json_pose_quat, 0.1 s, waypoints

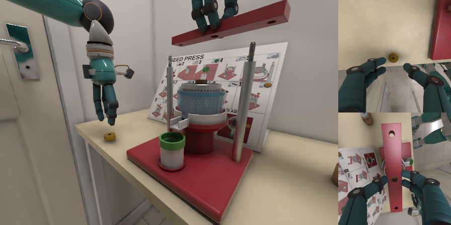R 437 135 266, -9 1 -100, -96 25 8, 26, tips 0 -22 144, 12 21 146, -12 21 146. L 356 382 70, -1 0 -100, -27 -96 0, 37, tips 0 28 145, 12 -27 146, -12 -27 146. Base. Head 34 15. Camera 170 53 174, 80 55 -26, 56 -83 0
{"right": {"position": [0.437, 0.135, 0.266], "rotation": [0.032, 0.612, -0.790, -0.029], "gripper": 0.026, "thumb": [0.000, -0.022, 0.144], "index": [0.012, 0.021, 0.146], "middle": [-0.012, 0.021, 0.146]}, "left": {"position": [0.356, 0.382, 0.070], "rotation": [0.001, 0.991, -0.134, -0.007], "gripper": 0.037, "thumb": [0.000, 0.028, 0.145], "index": [0.012, -0.027, 0.146], "middle": [-0.012, -0.027, 0.146]}, "base": [0.000, 0.000, 0.000], "head": [0.600, 0.262]}

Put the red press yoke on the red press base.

{"right": {"position": [0.436, 0.156, 0.254], "rotation": [0.029, 0.656, -0.754, -0.027], "gripper": 0.012, "thumb": [0.000, -0.004, 0.138], "index": [0.012, 0.007, 0.141], "middle": [-0.012, 0.008, 0.141]}, "left": {"rotation": [0.001, 0.991, -0.136, -0.004], "gripper": 0.036, "thumb": [0.000, 0.027, 0.145], "index": [0.012, -0.026, 0.146], "middle": [-0.012, -0.026, 0.146]}, "head": [0.597, 0.261]}
